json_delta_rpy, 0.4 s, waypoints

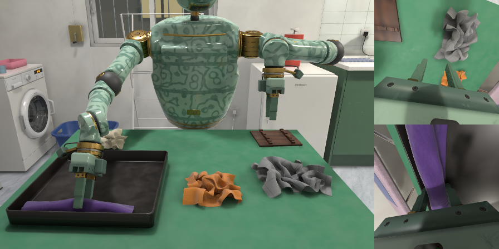R 776 -250 35, 61 0 -80, -80 -1 -61, 42. L 457 267 173, 17 0 -99, 99 0 17, 46. Base. Camera 1364 59 479, -93 -7 -36, -7 100 -1

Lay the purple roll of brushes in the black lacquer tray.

{"right": {"position": {"x": 0.0, "y": 0.0, "z": 4.0}, "rotation": {"roll": 0.4, "pitch": -0.7, "yaw": 0.0}, "grip": 0.37}, "left": {"position": {"x": 0.1, "y": -0.6, "z": 0.6}, "rotation": {"roll": 0.0, "pitch": 0.4, "yaw": 0.0}}, "base": {"forward": 0.2, "left": 0.0, "turn_left": 0.0}}
